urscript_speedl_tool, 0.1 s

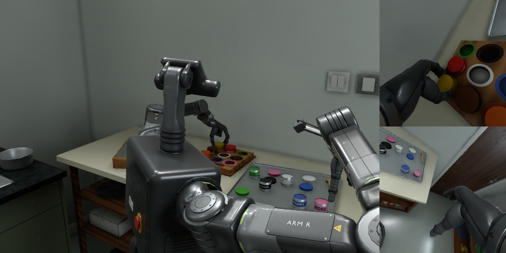R 382 415 784, 0 100 0, 75 0 66, 96, tips 15 -12 123, 21 106 124, 4 106 125, -13 107 122, -28 104 102. L 139 595 1628, 0 100 0, -93 0 -38, 44, tips 16 -17 124, 24 -76 125, 7 -76 125, -11 -43 56, -22 -41 51. Base. Camera 646, 0 29 96, 100 1 0

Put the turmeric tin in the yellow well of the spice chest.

speedl(in_tool([0.000, 0.000, 0.000, 0.00, 0.00, 0.00]), a=5) # right
rq_move(0) # right
set_thumb([0.000, 0.000, 0.000]) # right
set_index([0.000, 0.000, 0.000]) # right
set_middle([0.000, 0.000, 0.000]) # right
set_ring([0.000, 0.000, 0.000]) # right
set_little([0.000, 0.000, 0.000]) # right
speedl(in_tool([0.003, 0.003, -0.009, 0.00, 0.00, 0.00]), a=5) # left
rq_move(174) # left
set_thumb([-0.005, 0.105, 0.020]) # left
set_index([0.009, -0.056, 0.010]) # left
set_middle([0.000, -0.050, 0.010]) # left
set_ring([0.000, 0.000, 0.000]) # left
set_little([0.000, 0.000, 0.000]) # left
set_base([0.000, 0.000, 0.00])
